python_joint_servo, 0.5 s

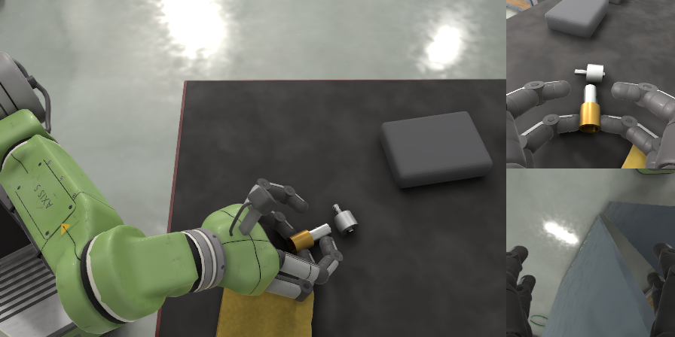R joints 46 78 33 5 112 157 -24, 499 -629 162, 0 0 -100, 0 100 0, 126, tips 18 -74 147, 18 74 147, -18 74 147, -18 -74 147. L joints 7 41 31 33 -22 -110 -162, 671 486 21, 2 85 -52, 100 -3 0, 37, tips 18 27 131, 18 -27 131, -18 -16 128, -18 16 128. Torso joints 785. Camera 884 293 590, -48 27 -84, 52 86 -2
right.servo_j([0.804, 1.368, 0.576, 0.084, 1.956, 2.743, -0.420])
right.gripper.move(0.126)
right.move_thumb(0.018, -0.074, 0.147)
right.move_index(0.018, 0.074, 0.147)
right.move_middle(-0.018, 0.074, 0.147)
right.move_ring(-0.018, -0.074, 0.147)
left.servo_j([0.129, 0.718, 0.544, 0.570, -0.385, -1.919, -2.822])
left.gripper.move(0.037)
left.move_thumb(0.018, 0.027, 0.131)
left.move_index(0.018, -0.027, 0.131)
left.move_middle(-0.018, -0.016, 0.128)
left.move_ring(-0.018, 0.016, 0.128)
torso.move(0.785)

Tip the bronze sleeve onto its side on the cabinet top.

right.servo_j([0.804, 1.369, 0.575, 0.084, 1.956, 2.743, -0.420])
left.servo_j([0.133, 0.713, 0.549, 0.574, -0.375, -1.909, -2.834])
left.move_middle(-0.018, -0.011, 0.125)
left.move_ring(-0.018, 0.010, 0.125)
